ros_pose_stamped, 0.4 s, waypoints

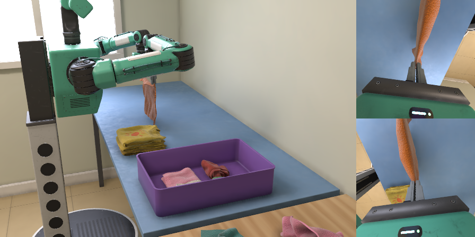R 443 97 258, -1 0 -100, 100 -1 -1, 3. L 444 300 258, 0 1 -100, -100 0 0, 4. Base. Camera -58 -1732 740, 31 89 -34, 94 -33 -2
right_pose: {position: {x: 0.4433, y: 0.0965, z: 0.2578}, orientation: {x: -0.709, y: -0.705, z: 0.003, w: 0.001}}
right_gripper: {position: 0.0027}
left_pose: {position: {x: 0.4437, y: 0.3003, z: 0.2584}, orientation: {x: -0.706, y: 0.709, z: 0.002, w: 0.002}}
left_gripper: {position: 0.0038}
base: {forward: 0.0000, left: 0.0000, turn_left: 0.000}

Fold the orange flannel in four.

right_pose: {position: {x: 0.4433, y: 0.0954, z: 0.2280}, orientation: {x: -0.712, y: -0.703, z: 0.004, w: 0.001}}
right_gripper: {position: 0.0000}
left_pose: {position: {x: 0.4445, y: 0.3023, z: 0.2291}, orientation: {x: -0.706, y: 0.708, z: 0.001, w: 0.003}}
left_gripper: {position: 0.0059}
base: {forward: 0.0000, left: -0.0001, turn_left: 0.000}
